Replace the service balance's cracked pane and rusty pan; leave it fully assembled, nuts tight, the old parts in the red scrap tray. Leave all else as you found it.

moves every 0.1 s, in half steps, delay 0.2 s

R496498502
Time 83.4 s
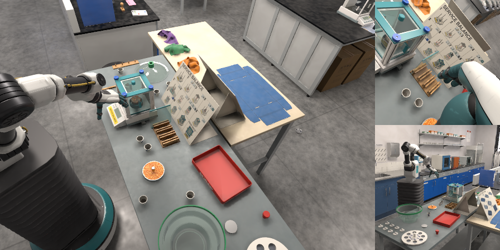C550 R430687430500600500565500576096t515488623i521606624m504606625r487607622l472604602e404594347

hold
Ri501500500r500489501l500498501
Ri502500500m501500500r500458494l502476507
Ri502500500m502500500r502437467l506446496
Rm502500500r503450448l507439468
Rl505462455
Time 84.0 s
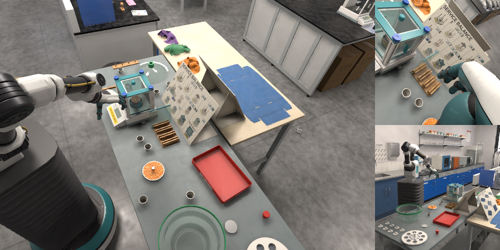C550 R430687430500600500565500576096t515488623i523605624m505606625r487576620l473588608e404594347

Rl501489465
Rl500500486
Rr500501495l501500495
R498490501l501501497
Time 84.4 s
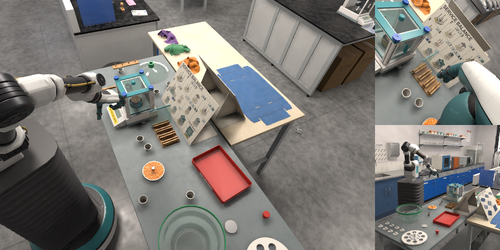C550 R430687430500600500565500576096t515488623i523606624m506606625r490539571l478538564e404594347

R498476501r500500498l501500498e504486491
R498458501r500500499l500501499e503468494
R498444501e503452494
R496444502e505454493
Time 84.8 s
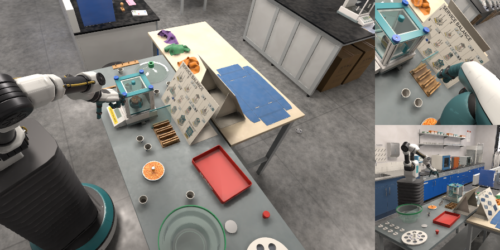C550 R430684429500600500565500576096t515488623i523606624m506606625r490540567l479538560e404593346

R498448501e505458493
R499460503e509460500
R499478503e511470503
Re509486504
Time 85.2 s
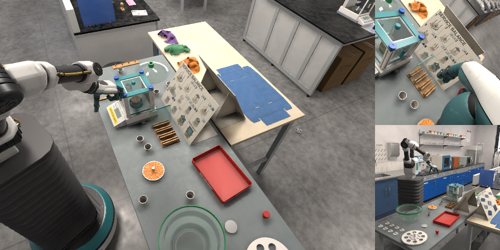C550 R430674429500600500565500576096t515488623i523606624m506606625r490540566l479539560e403583345

hold
hold
hold
hold
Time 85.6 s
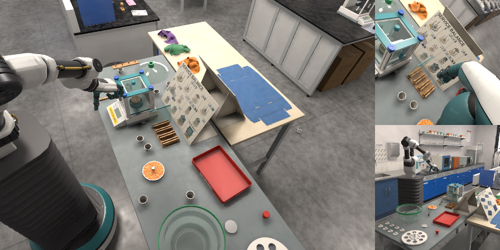C550 R430673429500600500565500576096t515488623i523606624m506606625r490540566l479539560e404578347

hold
hold
R495496503501502502500
R491494505503504505500
R488494507502506508500
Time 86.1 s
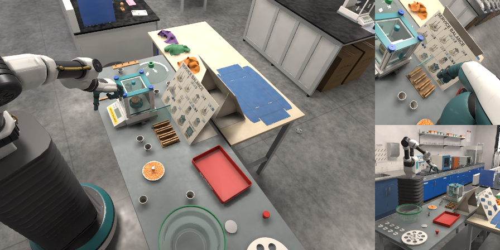C550 R430673429500600500565500576096t515488623i523606624m506606625r490540566l479539560e404579347

R486492508504508511500
R482492510505512513500
R481490511506514515500
R476488511507516517500
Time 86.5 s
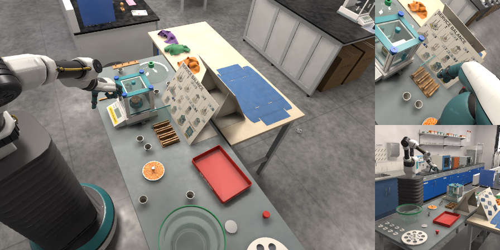C550 R428672430493600503569502573096t515488623i523606624m506606625r490540566l479539560e404579347

R473486513509516520500
R472484515509518525500
R471484518510522526500
R469480519511524528500
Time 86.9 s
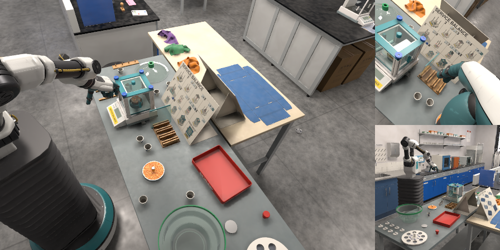C550 R423670433482598509575508565096t515488623i523606624m506606625r490540566l479539560e403579346

R466476521510524531500
R467472523511526533500
R468470525513528536500
R467466527514530538500
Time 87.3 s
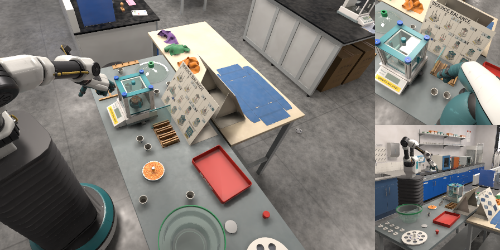C550 R416666436465592519582520553096t515488623i523606624m506606625r490540566l479539560e403579345

R467462527513530541500
R470458528513532543500
R471456530512532546500
R472452532513534548500
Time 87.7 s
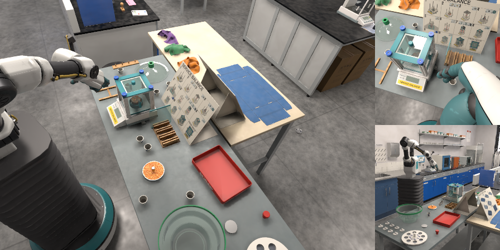C550 R410659442449578535584538539096t515488623i523606624m506606625r490540566l479539560e402579344

R474450531513534548500
R478448530512534551500
R482444530511534553500
R487442530512536555500
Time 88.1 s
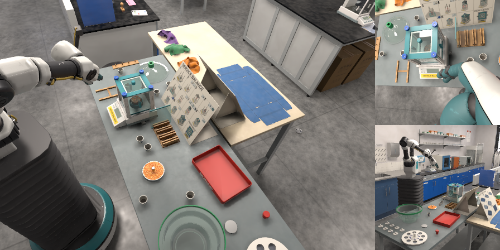C550 R404649448437556554575562524096t515488623i523606624m506606625r490540566l479539560e401579342

R491438530513536557500
R498438529512536559500
R504436528512534559500
R507436526511534560500
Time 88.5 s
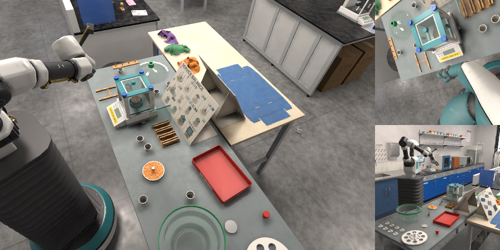C550 R402637454437527573552585513096t515488623i523606624m506606625r490540566l479539560e401579341

R513436523512534562500
R518438520513534564500
R523440517512532562500
R527442515513532564500
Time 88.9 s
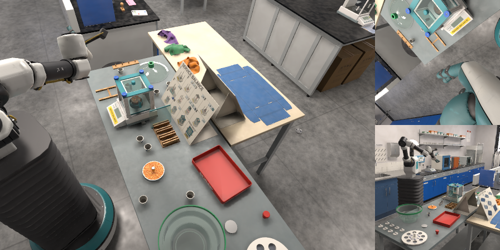C550 R405624459451498587516598511096t515488623i523606624m506606625r490540566l479539560e400579340

R532444512511532565500
R534450508511530565500
R540454506513528564500
R542458502513528566500
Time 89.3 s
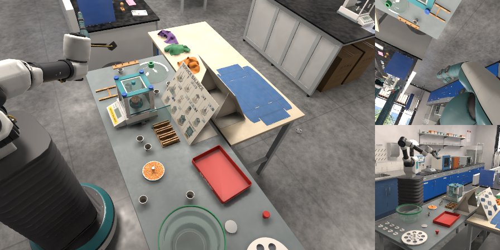C550 R412612461477476594476595519096t515488623i523606624m506606625r490540566l479539560e399579338

R545462498513528564500
R545468495512526562500
R546472493513524561500
R547478490513524561500
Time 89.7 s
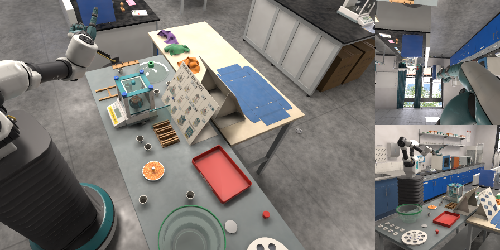C550 R422604461508465593443575533096t515488623i523606624m506606625r490540566l479539560e398579337

R545482486515524560500
R544488485514522558500
R544492485514522558500
R543496483515522556500
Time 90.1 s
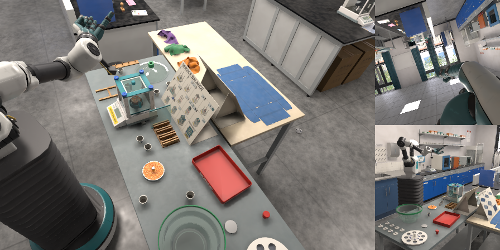C550 R433600458536466587424543549096t515488623i523606624m506606625r490540566l479539560e398580336

R540498482514520554500
R538502481514518550500
R535504481513518548500
R532508480514518547500
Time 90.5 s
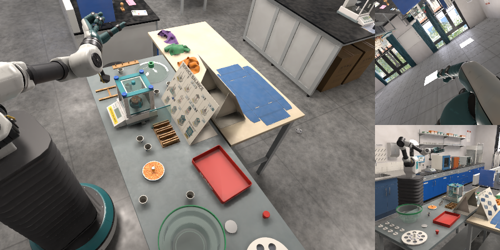C550 R442600454558477578421508561096t515488623i523606624m506606625r490540566l479539560e397579335

R528510480514516545500
R526512481513516541500
R523512483511516537500
R521512484510514535500
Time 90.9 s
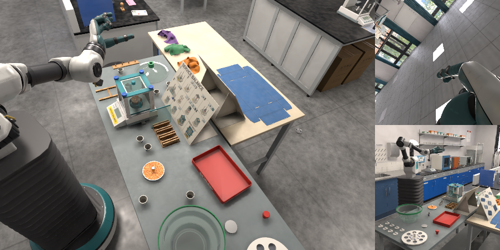C550 R450603449572491569431478569096t515488623i523606624m506606625r490540566l479539560e396580334

R516514484511512533500
R515514485510512531500
R513514486508510527500
R510510490509510525500
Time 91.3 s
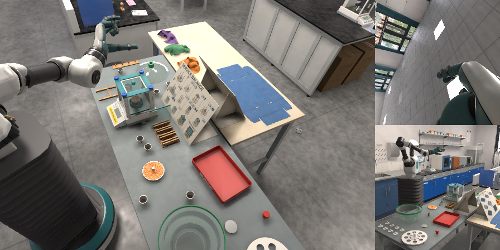C550 R454607445578504563444458572096t515488623i523606624m506606625r490540566l479539560e396580333

R507510492507508521500
R506508494505508518500
R504508495506506515500
R504506495505506513500
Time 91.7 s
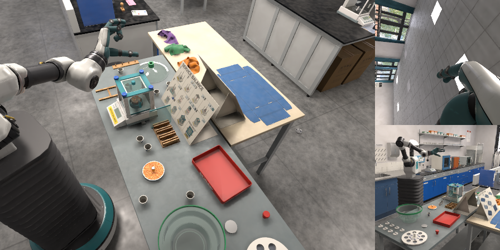C550 R457610442580514558457446572096t515488623i523606624m506606625r490540566l479539560e395580333

R503504496503504510500
R500500500501504506500
hold
hold
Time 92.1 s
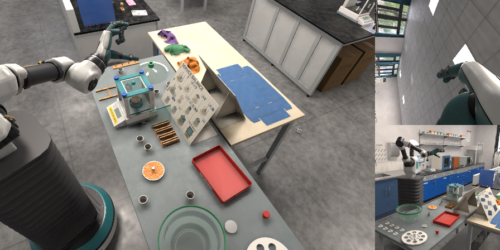C550 R458612440581519556464441572096t515488623i523606624m506606625r490540566l479539560e395580332

hold
hold
R499498503
hold
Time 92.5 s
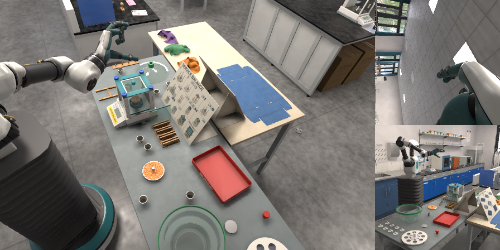C550 R458612440581519556465440572096t515488623i523606624m506606625r490540566l479539560e394579333

R497498504500498500500
R495502507499496503500
R495506512498494505500
R493510516498492508500
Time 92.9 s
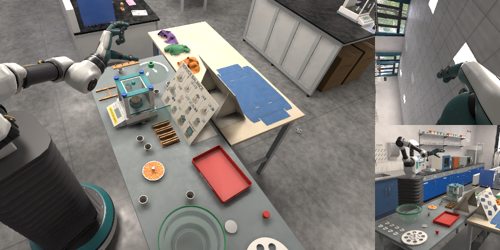C550 R458612440580519556464440572096t515488623i523606624m506606625r490540566l479539560e395579333

R490516519497488511500
R488522523496484514500
R486526524495482519500
R481532524492480523500
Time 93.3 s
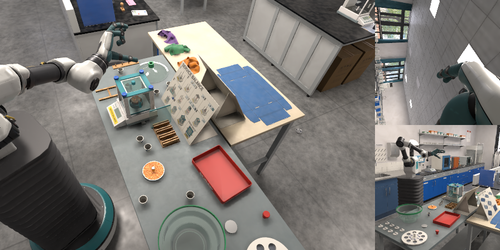C550 R456615443575525561463439571096t515488623i523606624m506606625r490540566l479539560e396580333

R480538525488480525500
R479546523488480527500
R480550522484480529500
R480556518482480533500
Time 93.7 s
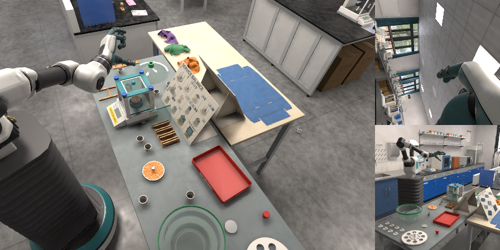C550 R453623447562540568464438570096t515488623i523606624m506606625r490540566l479539560e400582333

R483560514480482534500
R484564509476486536500
R486568503475490537500
R487570498472496536500
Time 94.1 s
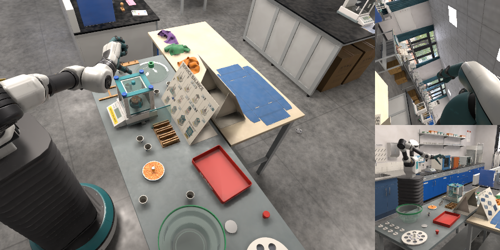C550 R449635450542560568468440573096t515488623i523606624m506606625r490540566l479539560e407586334

R493572492469500535500
R499572489468506534500
R505572484467512532500
R510570481468516529500e536544491
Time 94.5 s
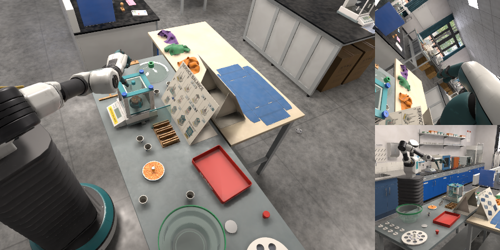C550 R447650448524580554480449584096t515488623i523606624m506606625r490540566l479539560e413591334

R515568478470522528500e540552485
R522568474472528524500e539552488
R527564474475532521500
R529560475476534515500
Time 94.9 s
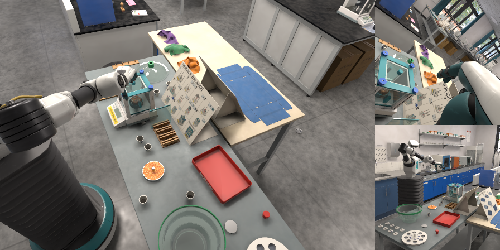C550 R449665443512593534499466594096t515488623i523606624m506606625r490540566l479539560e420598334

R534554474479538512500
R537548475482542510500
R538544474488544507500
R541538475493542504500
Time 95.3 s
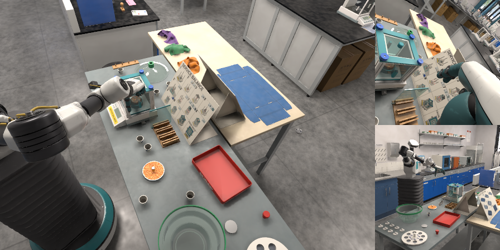C550 R456677437508598516525482595096t515488623i523606624m506606625r490540566l479539560e425605333

R541532475496542500500
R540526478499542498500
R535522481503540496500
R534516483504536495500
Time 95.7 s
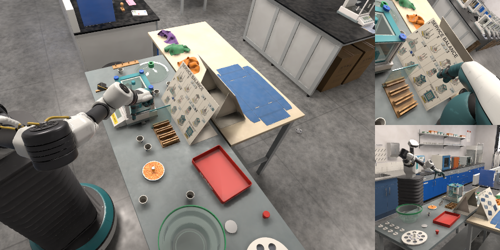C550 R465685431509599509552488585096t515488623i523606624m506606625r490540566l479539560e429612332

R532512484506534494500
R531510485508532493500
R525508486508528493500
R521504488508524493500
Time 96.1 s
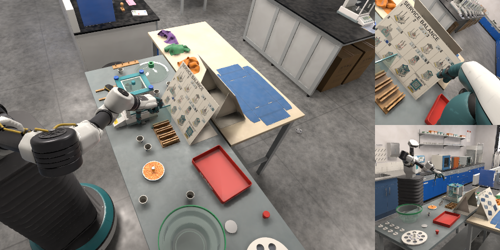C550 R472689428514599510571483569096t515488623i523606624m506606625r490540566l479539560e431618331

R518500490508520493500
R515500494506516494500
R511500496504512495500
R506498499503508496500
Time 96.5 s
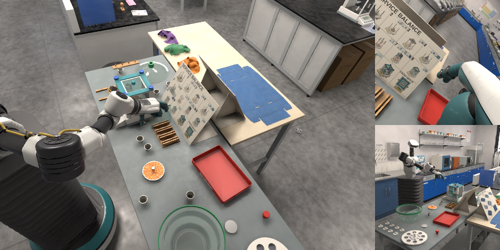C550 R477690426520597513580476556096t515488623i523606624m506606625r490540566l479539560e432622330

R502498499
hold
hold
hold
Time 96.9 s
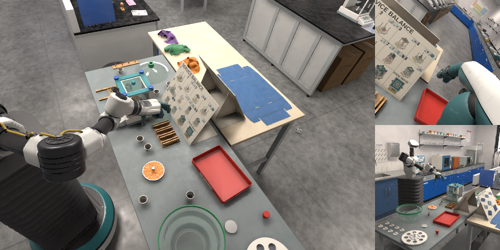C550 R478690425522597514582474551096t515488623i523606624m506606625r490540566l479539560e432622330

hold
R496496502
R495494503
R494494506
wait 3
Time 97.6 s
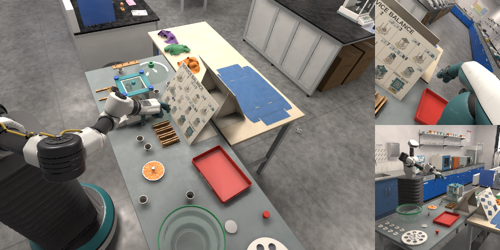C550 R478690425522597514582474552096t515488623i523606624m506606625r490540566l479539560e432622330

hold
R501496502502500499500
R508492510504498498500
R519488522507496496500
R528484535508492493500
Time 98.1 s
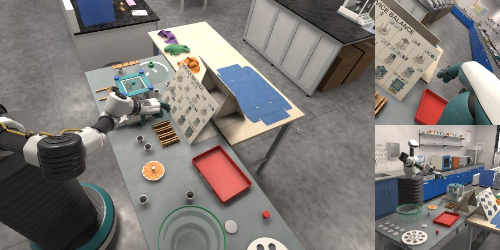C550 R478690425522596514582474551096t515488623i523606624m506606625r490540566l479539560e432622331

R533482551510488492500
R530484563508482493500
R521492571504476498500
R509506570497472504500
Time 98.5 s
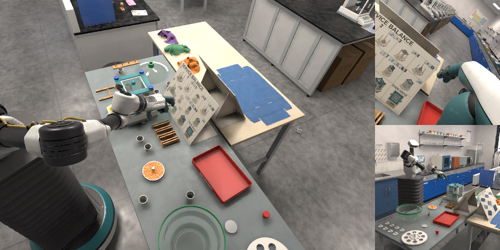C550 R484687433525595521577468555096t515488623i523606624m506606625r490540566l479539560e433616337

R497518565492472507500
R487526555487474509500
R483528544483480511500
R484524529485486510500
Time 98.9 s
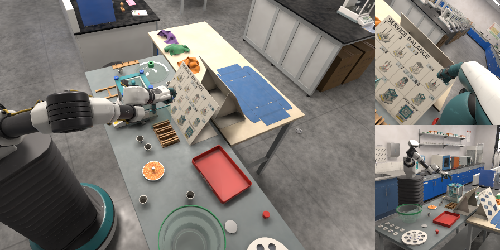C550 R486689446519596522567471569096t515488623i523606624m506606625r490540566l479539560e434608354

R488516516488490507500
R491506505
hold
hold
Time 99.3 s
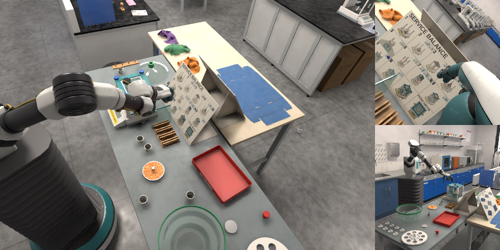C550 R483695452511598513561482577096t515488623i523606624m506606625r490540566l479539560e433606367

hold
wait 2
R496496497
R497496495
R500498491
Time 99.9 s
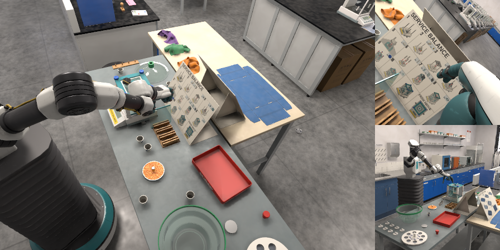C550 R483695452511598513561483577096t515488623i523606624m506606625r490540566l479539560e433606368

R501498486501500497500
R503500480503500496500
R503502476
R503506473503500496500
